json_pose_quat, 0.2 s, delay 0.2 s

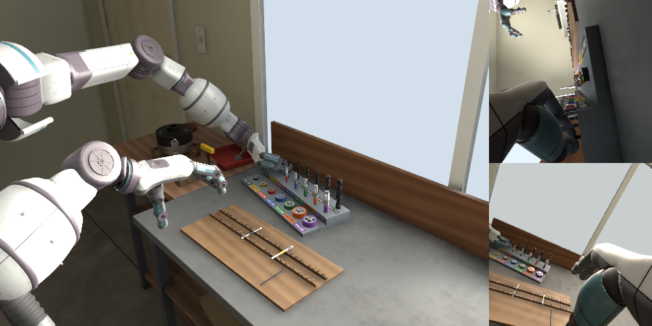R 578 162 282, 12 38 -92, 58 72 37, 119, tips 21 -14 152, 30 130 154, 6 130 154. L 564 811 59, 92 17 -36, -25 95 -19, 0, tips 22 -47 152, 25 -68 155, 9 -56 79. Base. Camera 1068 -556 790, -40 81 -44, 91 42 -5
{"right": {"position": [0.578, 0.162, 0.282], "rotation": [0.004, -0.311, -0.929, -0.203], "gripper": 0.119, "thumb": [0.021, -0.014, 0.152], "index": [0.030, 0.130, 0.154], "middle": [0.006, 0.130, 0.154]}, "left": {"position": [0.564, 0.811, 0.059], "rotation": [0.564, -0.162, 0.810, -0.007], "gripper": 0.000, "thumb": [0.022, -0.047, 0.152], "index": [0.025, -0.068, 0.155], "middle": [0.009, -0.056, 0.079]}, "base": [0.000, 0.000, 0.000]}

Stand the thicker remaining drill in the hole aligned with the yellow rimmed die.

{"right": {"middle": [0.006, 0.130, 0.155]}, "left": {"thumb": [0.024, -0.053, 0.151], "index": [0.026, -0.061, 0.153]}}
